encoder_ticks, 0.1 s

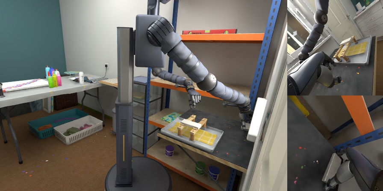R joints 45 6 -45 34 51 -30 -46, 685 -113 15, 22 -17 -96, 65 76 2, 96, tips 15 -13 123, 23 104 125, 7 102 125, -10 41 63, -21 39 57. L joints 13 34 -48 98 92 -46 -73, 366 14 90, 1 -44 -90, -4 90 -44, 21, tips 15 -22 124, 15 -72 125, 7 -43 74, -10 -40 66, -21 -39 60. Torso joints 832. Base. Camera -49 -1012 482, 6 95 -29, 100 -5 4
2555,2122,1533,2431,2625,1704,1524,96,15,-13,123,23,104,125,7,102,125,-10,41,63,-21,39,57,2197,2431,1505,3159,3094,1525,1212,21,15,-22,124,15,-72,125,7,-43,74,-10,-40,66,-21,-39,60,832,0,0,2048

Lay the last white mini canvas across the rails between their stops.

2554,2123,1532,2437,2621,1701,1530,86,15,5,127,23,96,128,7,93,125,-10,41,60,-20,40,55,2197,2431,1505,3159,3094,1524,1212,21,15,-22,124,14,-72,125,7,-44,74,-10,-40,66,-21,-39,60,831,0,0,2048
